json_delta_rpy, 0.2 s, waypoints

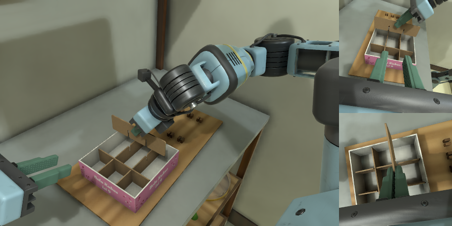R 517 53 137, 55 12 -83, 20 -98 0, 2. L 478 269 199, 17 -90 -41, -98 -19 1, 28. Base. Camera 140 345 559, 54 -58 -61, -70 -71 6

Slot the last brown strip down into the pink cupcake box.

{"right": {"position": {"x": 0.0, "y": 0.0, "z": -7.0}, "grip": 0.00}, "left": {"position": {"x": 0.1, "y": -0.2, "z": 0.2}}}
